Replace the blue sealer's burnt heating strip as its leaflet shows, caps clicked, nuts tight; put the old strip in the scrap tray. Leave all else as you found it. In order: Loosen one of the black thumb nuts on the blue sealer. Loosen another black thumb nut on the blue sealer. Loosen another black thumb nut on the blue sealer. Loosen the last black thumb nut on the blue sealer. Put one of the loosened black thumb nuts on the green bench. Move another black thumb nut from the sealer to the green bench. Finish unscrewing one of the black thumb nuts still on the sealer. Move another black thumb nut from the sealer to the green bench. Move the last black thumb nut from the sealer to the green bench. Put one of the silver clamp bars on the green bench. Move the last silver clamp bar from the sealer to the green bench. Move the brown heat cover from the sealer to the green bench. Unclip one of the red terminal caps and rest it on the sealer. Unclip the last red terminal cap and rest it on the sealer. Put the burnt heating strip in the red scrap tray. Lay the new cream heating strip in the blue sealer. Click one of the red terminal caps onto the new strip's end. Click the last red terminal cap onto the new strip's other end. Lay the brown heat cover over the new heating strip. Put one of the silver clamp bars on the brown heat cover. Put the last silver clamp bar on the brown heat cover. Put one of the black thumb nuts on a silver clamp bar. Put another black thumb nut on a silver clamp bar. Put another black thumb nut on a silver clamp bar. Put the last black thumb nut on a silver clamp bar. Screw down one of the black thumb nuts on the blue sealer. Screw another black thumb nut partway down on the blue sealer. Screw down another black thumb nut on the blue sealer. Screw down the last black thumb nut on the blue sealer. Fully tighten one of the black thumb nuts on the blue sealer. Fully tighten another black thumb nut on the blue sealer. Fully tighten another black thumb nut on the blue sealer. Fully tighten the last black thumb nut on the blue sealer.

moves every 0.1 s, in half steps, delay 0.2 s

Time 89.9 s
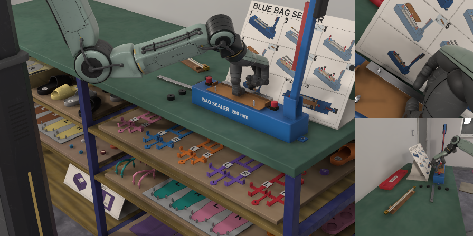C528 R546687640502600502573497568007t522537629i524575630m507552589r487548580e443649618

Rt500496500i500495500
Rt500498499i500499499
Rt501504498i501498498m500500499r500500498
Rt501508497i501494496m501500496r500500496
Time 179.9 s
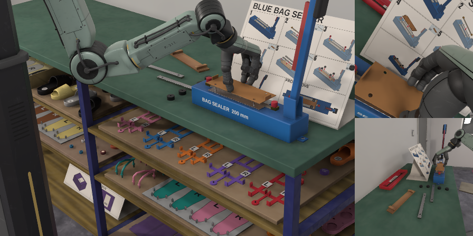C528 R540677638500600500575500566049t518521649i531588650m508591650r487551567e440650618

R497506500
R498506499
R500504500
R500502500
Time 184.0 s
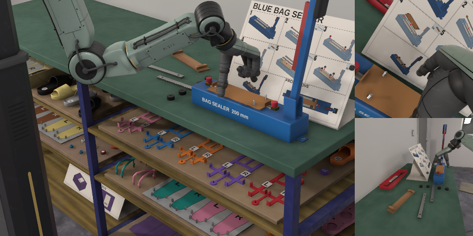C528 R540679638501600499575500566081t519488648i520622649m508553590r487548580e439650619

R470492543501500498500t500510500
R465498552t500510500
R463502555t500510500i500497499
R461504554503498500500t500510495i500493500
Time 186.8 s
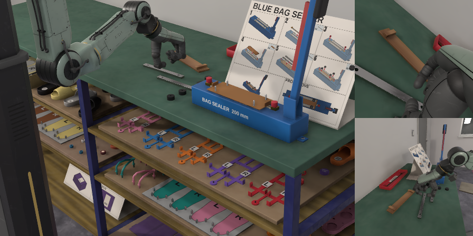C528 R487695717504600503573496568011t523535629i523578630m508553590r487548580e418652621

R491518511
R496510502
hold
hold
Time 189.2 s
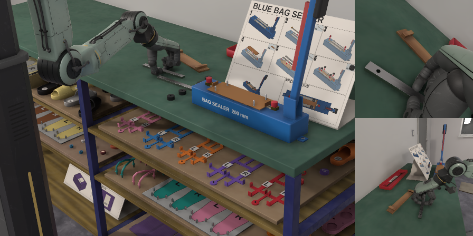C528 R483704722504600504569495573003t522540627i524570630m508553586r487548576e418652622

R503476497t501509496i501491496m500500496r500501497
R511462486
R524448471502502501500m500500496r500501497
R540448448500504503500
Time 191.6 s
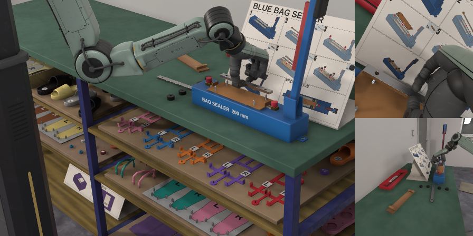C528 R546682640500600505577497564003t522540628i525569631m508554576r487551567e443649618

R499500502498500499500
hold
hold
R500502500
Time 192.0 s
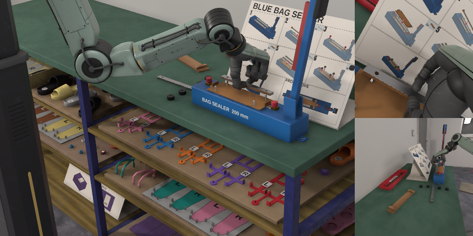C528 R547683640501600505577496564003t522540628i525569631m508554576r487551567e443649618

R499504502501500498500
R499504502
R498506499
R500506500
R500504500
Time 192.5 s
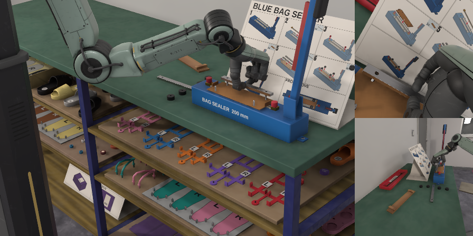C528 R547683640502600505577496564003t522540628i525569631m508554576r487551567e443649618

R500502500
hold
hold
hold
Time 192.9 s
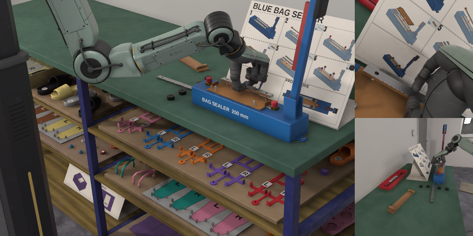C528 R547684640502600505577496564003t522540628i525569631m508554576r487551567e442649618

R500506500
R500514500
R499514502
R499508502
R500504500
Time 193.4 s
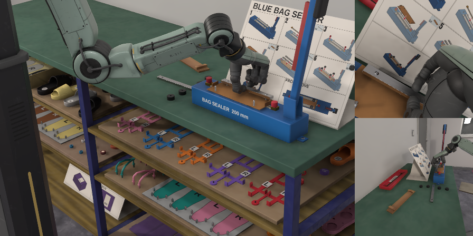C528 R547686640502600505577496564003t522540628i525569631m508554576r487551567e442649618

Rt502509496
hold
hold
R500502500t501504498i500496498
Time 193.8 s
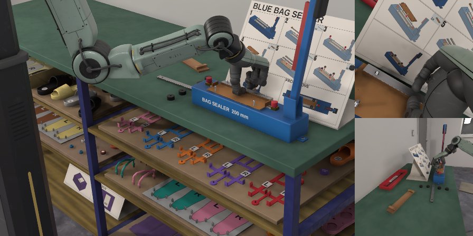C528 R547687640502600505577496564003t522540628i525569631m508554576r487551567e442649618

Rt499500500i500499500
Rt500499500i500501500
hold
Rt500499500i500501500
Rt500498500i500502500
Rt500494501i499506500m500500501r500500501
R500496500t501492501i499509499m500499506r500498506
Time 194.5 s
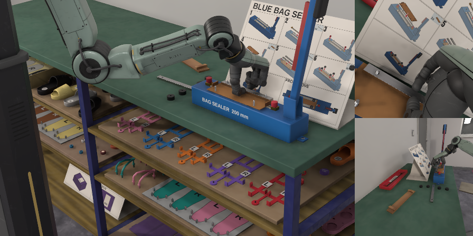C528 R547687640502600505577496564005t522538628i524571631m508554576r487551567e442649618

R500486500i499506500m500500507
R497474503t501497500m500500507r500499506
R486462514t500502500m500500507r500499507
R470454530500498500500t500504500i500499500m500499506
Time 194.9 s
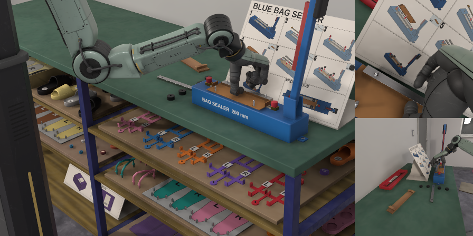C528 R546685640502600505577496564016t522531629i523579631m508553582r487549573e442649618

R451464550r500499504
R436480569500498500500
R428496576500496500500m500500501r500500501
R427506574
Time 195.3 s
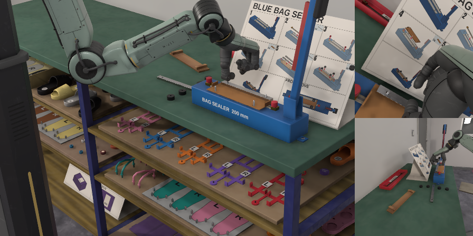C528 R538677649502600505576495565012t523534629i523578631m508552589r487548579e438650620

R428514573500498500500
R429520574501498498500
R431524572501498498500
R432530571500498500500
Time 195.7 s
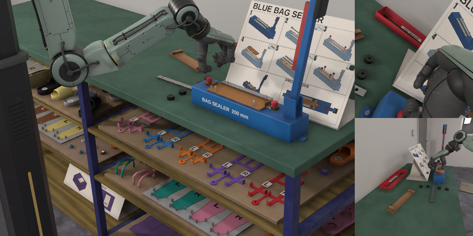C528 R522679666503600504575495566011t523535629i523578631m508552589r487548580e424652621

R432536571500496500500
R434542568
R438550563
R445556558503498500500
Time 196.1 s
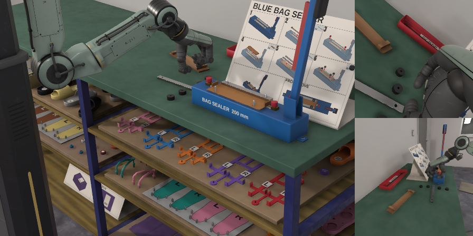C528 R507686682503600503574495568011t523535629i523578631m508552589r487548580e414652618

R462556541
R479550522
R491532508502498501500
hold
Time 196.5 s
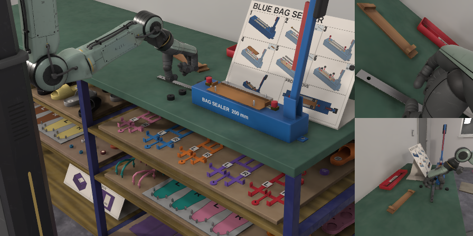C528 R498697692504600503573495568012t523535629i523578631m508552589r487548580e409652614

hold
hold
hold
R502508501500496500500
R503514500500492500500
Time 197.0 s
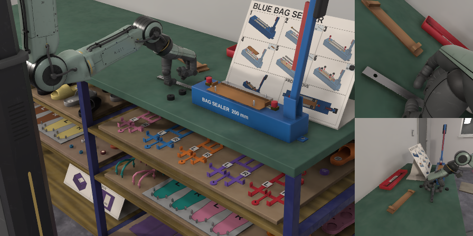C528 R496701693503600504572495569012t523535629i523578631m508552589r487548580e409652613

R501514498
R498510499500498500500t500501500i500498500
R497506500t500504500i501495500
R500506500i501495500
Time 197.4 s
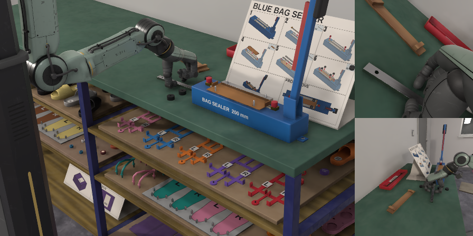C528 R497702693503600504570495571012t523535629i523578631m508552589r487548580e409652614

Ri501495500
Rt500502500i500495500
Ri500495500
Rt500497500i499500500
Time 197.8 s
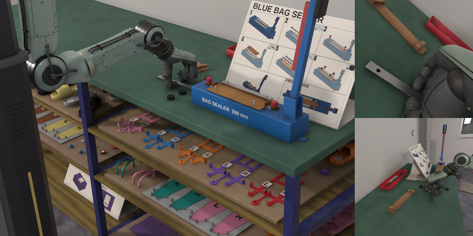C528 R496703693503600504570495572005t523538628i524573631m508552590r487548580e409652614

Rt500501499i500498498m500500499r500500499
Rt500505498i501495497m500500496r500500496
Rt500507498i501493497
Rm500500496r500500496
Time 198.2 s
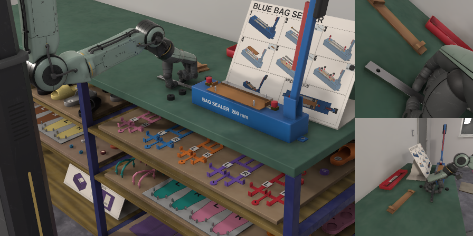C528 R497704693503600504570495572004t523538627i524570630m508552589r487548579e409652614

R500498500t501508498i502492497m500500496r500500497
R500494500m500500496r500500497
R500486500t501509497i501492496m500500496r500500497
R500476500i501491496m500500496r500501497
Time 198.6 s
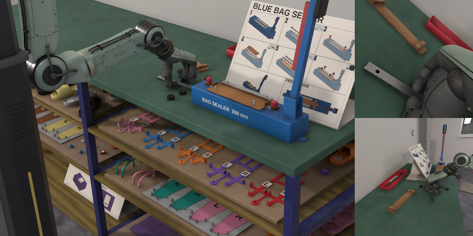C528 R496703693503600504570495572002t522539628i525569630m508552583r487548574e409652614

R500460500
R503442497m500500497r500501497
R512432482
R525432463500502500500m500501498r500501498
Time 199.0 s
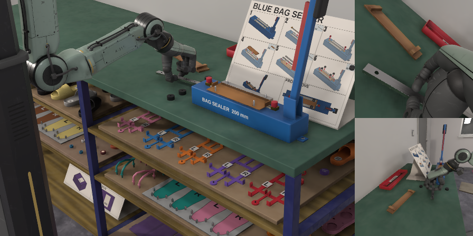C528 R497698693503600504570495572002t522539628i525569631m508553579r487549571e409652614

R538444443499504502500
R550458430499504502500m500501498r500502499
R555468423
R554476421499504502500
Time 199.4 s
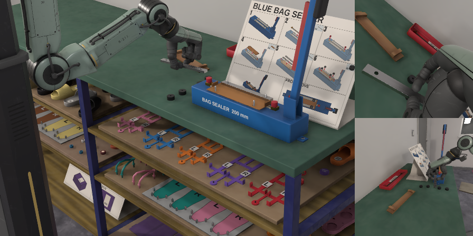C528 R503683684503600504571495570003t522539628i525569631m508553577r487550568e411652616

R554482421
R556488419499504502500
R557490417499504502500
R556494419499504502500
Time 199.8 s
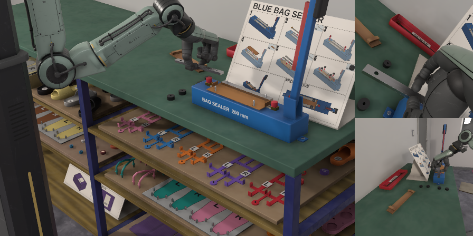C528 R515678666502600505572495569003t522539628i525569631m508554575r487552568e416652619

R556498419
R554502421499504502500
R554508421
R551514425497504500500
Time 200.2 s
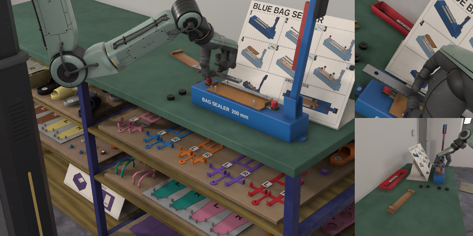C528 R525677650501600505574496567003t522539628i525569631m508554575r487552568e425652620

R538522441
R525526463500504500500
R510516485
R503506497
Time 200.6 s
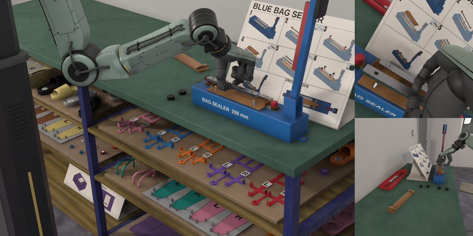C528 R537681632500600505576497565003t522539628i525569631m508554575r487552568e435651617

hold
R499500502498500499500
hold
hold
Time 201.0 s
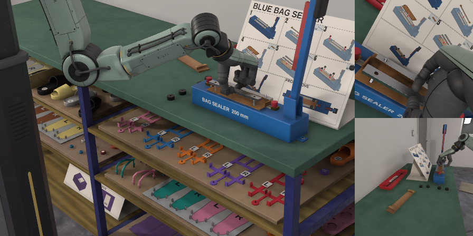C528 R537682631501600505577496564003t522539628i525569631m508554575r487552568e436650617

R498500499501500498500
R498502499
R498506499501500498500
R500506500
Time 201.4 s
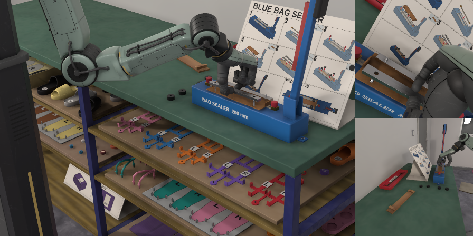C528 R537683631501600505577496564003t522539628i525569631m508554575r487552568e435651617

R500506500
R500504500
R500502500
hold
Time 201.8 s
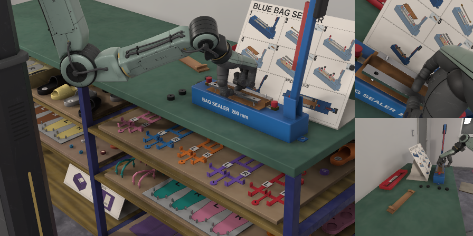C528 R537684631502600505576495564003t522539628i525569631m508554575r487552568e434651617

hold
R500508500
R500516500
R500514500
R500508500
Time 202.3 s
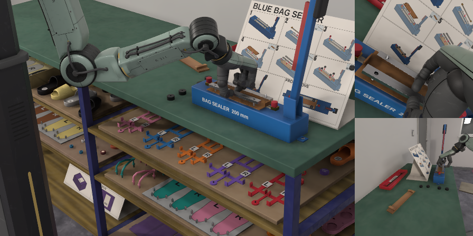C528 R537684631502600505577495564003t522539628i525569631m508554575r487552568e434651617

hold
hold
hold
R500502500t501505498i500496498
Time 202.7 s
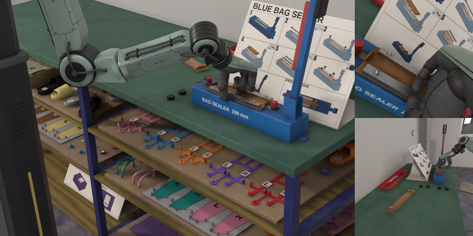C528 R537687631502600505577495564003t522539628i525569631m508554575r487552568e433651617

Rt500501500i500499500
Rt500499500i500501500
hold
Rt500499500i500501500
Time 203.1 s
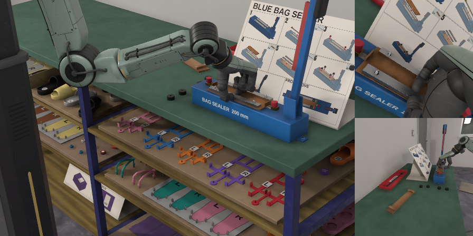C528 R537687631502600505577495564003t522539628i524569631m508554575r487552568e433651617

Rt500498500i500501500
R500500500t500494501i499506500m500500501r500500501
R500496500t501492501i499510499m500499506r500498505
R500486500t500496500i498510499m500498509r500497508
R499474502500498500500t500501500i499503500m500498509r500497508
R487460510500490500500t500499499i500502500m500500507r500499506
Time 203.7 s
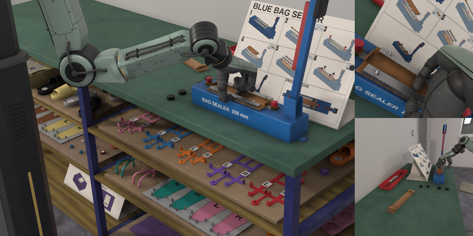C528 R537687631502600505577495564013t522533629i524576631m508553577r487551569e433651617

R471452523500482500500i500502500m500501505r500500504
R450462539500472500500
R431480552500466500500m500500502
R419498561500464500500
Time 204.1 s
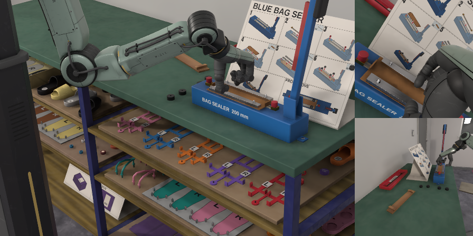C528 R535680633502600505573495568015t522532629i523580630m508552587r487548578e434651617

R417512564500464500500
R418522562500464500500
R419528561500466500500
R419538561502466501500
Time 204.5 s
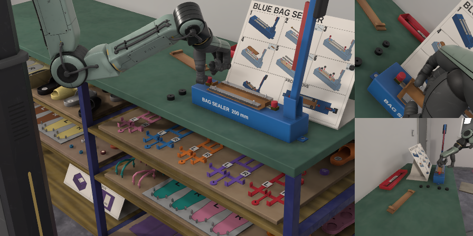C528 R518678647502600505551495586018t522530628i523582630m508552589r487549579e425652619

R424544559502466501500
R430554554500468500500
R439562546500470500500
R459562531502476501500
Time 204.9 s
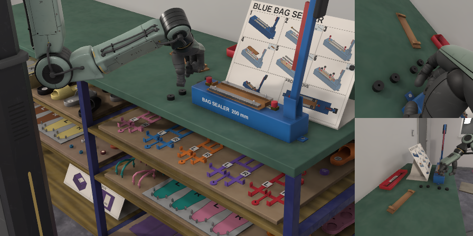C528 R500685660501600505527495596018t522530628i523582630m508552589r487549579e414652620

R476552517502484501500
R489532507
R499512502
hold
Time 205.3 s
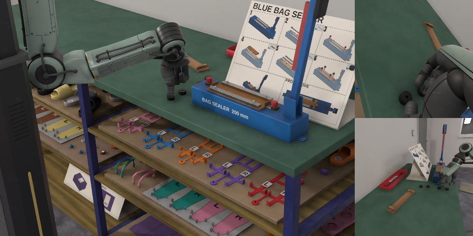C528 R491698667500600504509496600018t522530628i523582630m508552589r487549579e409652618

R500500500
hold
hold
R502508501
R500516503
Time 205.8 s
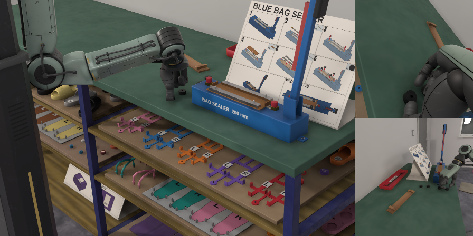C528 R490700668500600505508495600018t522530628i523582630m508552589r487549579e409652618

R499518502
R500516500t500501500i500499500
R500508500t500504500i500495500
R500504500
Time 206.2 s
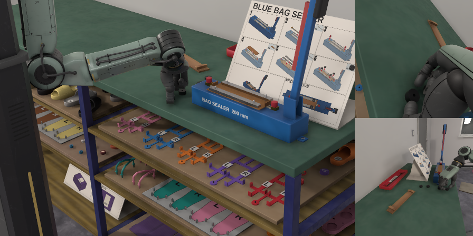C528 R490702668500600505508495600018t522530628i523582630m508552589r487549579e409652618

Rt500504500i501495500
Ri501495500
Rt500502501
Rt500500501i500498500
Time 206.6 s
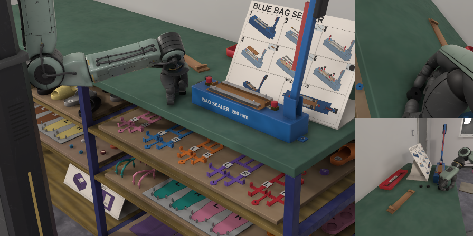C528 R491703668500600505508495600012t522534628i523577630m508552589r487549579e409652618

Rt500501500i500498499m500500499
R500502500500498500500t500504498i500495497m500500496r500500497
R500498500t501507497i501493496
R500494500m500500496r500500496
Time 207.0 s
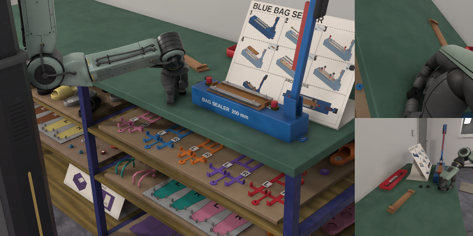C528 R491703668500600504508496600009t522535628i524575630m508552589r487549579e409652618

R500486500t501507498i502491498m500500496r500500497
R501476498500502500500i501491497m500500496r500500497
R509462492500506500500m500500496r500500497
R518452484500512500500m500500496r500501497
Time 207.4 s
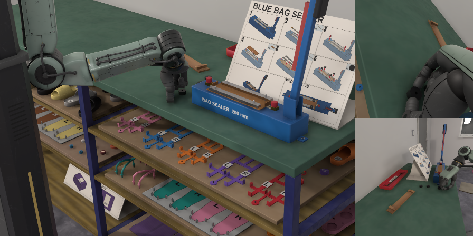C528 R490702668500600505507495600008t523536628i524574630m508552584r487549575e409652618

R538446469500518500500
R555446455500520500500m500500497r500501497
R566452448500522500500
R568458445499522502500m500501498r500501497
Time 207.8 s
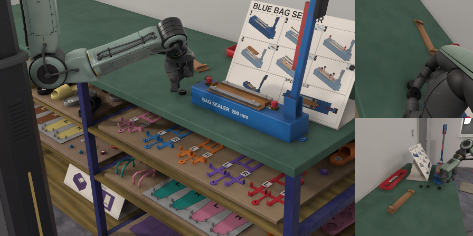C528 R497690662501600505518495598008t523536628i524574630m508552579r487550571e411652619

R570464443499522502500
R571470442498522499500
R572474440498522499500
R573476439500524500500
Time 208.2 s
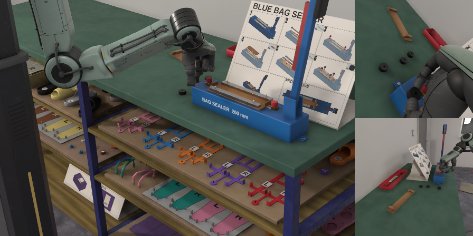C528 R512681650501600505535495594008t523536628i524574630m508553576r487551568e422652620

R575480440498524499500
R575486440498522499500
R573492439498522499500
R573496439498524499500
